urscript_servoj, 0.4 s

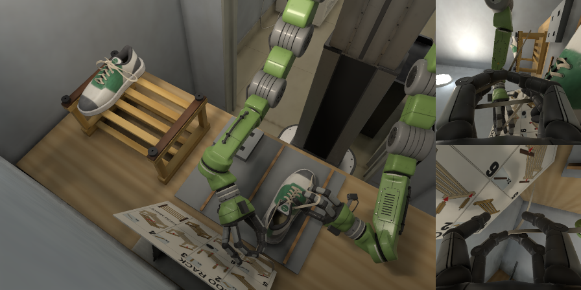R joints -2 23 20 57 81 -73 -159, 723 14 188, 51 79 -34, -85 39 -36, 53, tips 19 -38 147, 18 31 146, -18 6 143, -18 -6 142. L joints 13 6 33 34 149 -137 -52, 500 53 167, -2 -98 20, 0 -20 -98, 0, tips 17 3 130, 18 -7 132, -18 -40 147, -18 32 146. Torso joints 748. Base. Camera 880 50 1024, -39 -30 -87, -55 84 -4
servoj([-0.0266, 0.3970, 0.3454, 1.0014, 1.4207, -1.2777, -2.7675]) # right
rq_move(149) # right
set_thumb([0.019, -0.038, 0.147]) # right
set_index([0.018, 0.031, 0.146]) # right
set_middle([-0.018, 0.006, 0.143]) # right
set_ring([-0.018, -0.006, 0.142]) # right
servoj([0.2349, 0.1085, 0.5774, 0.5972, 2.6045, -2.3917, -0.9122]) # left
rq_move(255) # left
set_thumb([0.017, 0.003, 0.130]) # left
set_index([0.018, -0.007, 0.132]) # left
set_middle([-0.018, -0.040, 0.147]) # left
set_ring([-0.018, 0.032, 0.146]) # left
set_torso([0.748])
set_base([0.000, 0.000, 0.0000])

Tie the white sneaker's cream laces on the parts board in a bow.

servoj([-0.0099, 0.3738, 0.3610, 0.9994, 1.5776, -1.3467, -2.6417]) # right
rq_move(148) # right
set_thumb([0.019, -0.037, 0.146]) # right
set_middle([-0.018, -0.004, 0.138]) # right
set_ring([-0.018, 0.004, 0.137]) # right
servoj([0.2350, 0.1073, 0.5784, 0.5984, 2.6041, -2.3913, -0.9122]) # left
set_thumb([0.018, -0.013, 0.116]) # left
set_index([0.018, 0.022, 0.108]) # left
set_middle([-0.018, -0.042, 0.146]) # left
set_ring([-0.018, 0.032, 0.147]) # left
set_base([0.000, 0.000, -0.0002])
